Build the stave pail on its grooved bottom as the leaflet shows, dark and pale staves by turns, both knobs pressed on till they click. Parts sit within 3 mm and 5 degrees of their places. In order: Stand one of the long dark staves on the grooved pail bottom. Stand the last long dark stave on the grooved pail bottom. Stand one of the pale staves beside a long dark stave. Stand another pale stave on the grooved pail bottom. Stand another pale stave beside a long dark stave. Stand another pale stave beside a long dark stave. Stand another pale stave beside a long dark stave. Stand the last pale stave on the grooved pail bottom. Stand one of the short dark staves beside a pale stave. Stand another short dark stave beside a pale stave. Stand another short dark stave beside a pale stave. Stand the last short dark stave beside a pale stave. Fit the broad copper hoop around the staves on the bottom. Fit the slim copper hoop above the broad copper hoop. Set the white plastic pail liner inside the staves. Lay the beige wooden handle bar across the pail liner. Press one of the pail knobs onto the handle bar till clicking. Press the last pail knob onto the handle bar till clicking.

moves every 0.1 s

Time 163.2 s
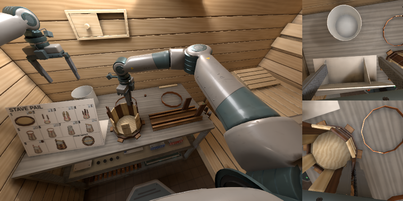C545 R466624370500600500528500596007e550543358 L380579375500600500597500524128e365529292

R501513498
R501512498
R501510499
hold
R501502499
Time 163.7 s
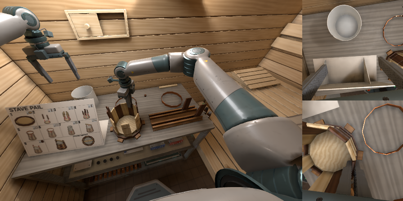C545 R466629370500600500528500596007e549546358 L380579375500600500597500524128e365529292

hold
hold
R501500499500500500519
hold
hold
hold
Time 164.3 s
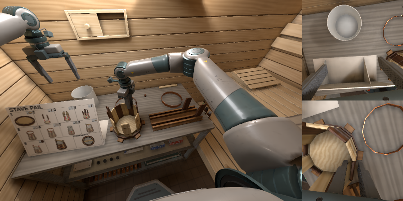C545 R466629370500600500528500596026e549546358 L380579375500600500597500524128e365529292

R501494499
R502486499e499490499
R502476499e500486499
R503466499e502479498
R510464500500499500500e508482499
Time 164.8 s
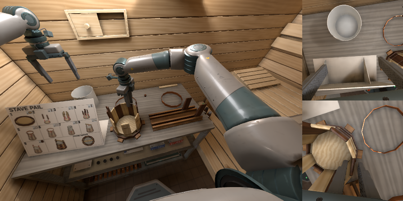C545 R466623370500600500528500596026e549541358 L380579375500600500597500524128e365529292

R524469502500497500500e521485500
R543477504500494500500e539489500
R562483507500492500500
R575488509500489500500
R582492509500487500500
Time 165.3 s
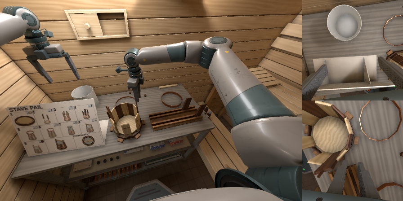C545 R483614373499600500519500598026e568536357 L381579375500600500597500524128e365529292

R584495509500485500500
R584498509500483499500e572504484
R584500509499483499500e570505480
R584501510499483499500e568505476
R584502510499484499500e565508473
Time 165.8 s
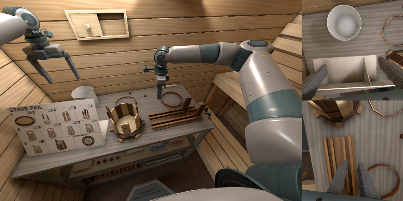C545 R518613377499600500496500600026e599537350 L380579375500600500597500524128e365529292

R584504510500486499500e562509470
R584506510500489499500e558510468
R584507509500491499500e556511465
R581508508500493500500e550511465
R575508508500494500500
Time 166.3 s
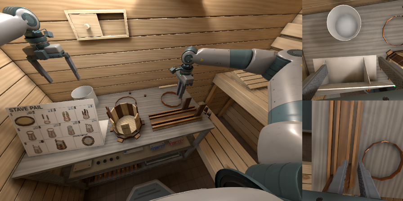C545 R552616382499600500479500598026e624541336 L380579375500600500597500524128e365529292

R560511506
R540515504500497499500
R522521502
R509526501
R503526499
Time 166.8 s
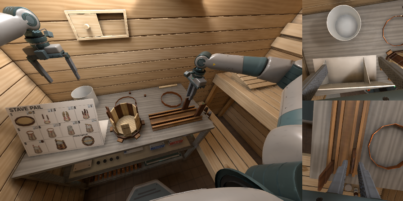C545 R569623384499600500475500597026e633546329 L380579375500600500597500524128e365529293

R500521499
R500514498
hold
hold
hold
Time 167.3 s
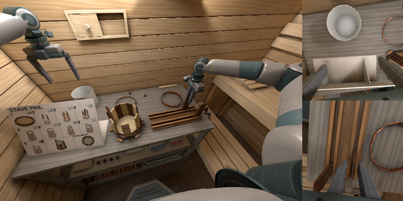C545 R569629384500600500475500597026e633548329 L380579375500600500597500524128e365529292

hold
hold
R499499499
R498499499
hold
R498498499
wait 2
